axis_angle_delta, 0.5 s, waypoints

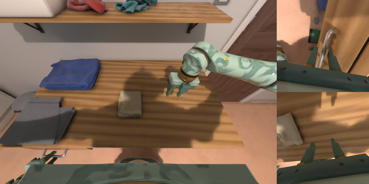R 431 -172 923, 1 10 -99, 1 -99 -10, 45. L 187 475 659, 68 1 -74, 73 2 68, 29. Base. Head 0 54. Camera 153 0 1327, 58 0 -81, 0 -100 0

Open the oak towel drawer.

right position: 0.0 0.0 0.0
left gripper: 0.0
base: 0.0 0.0 0.0
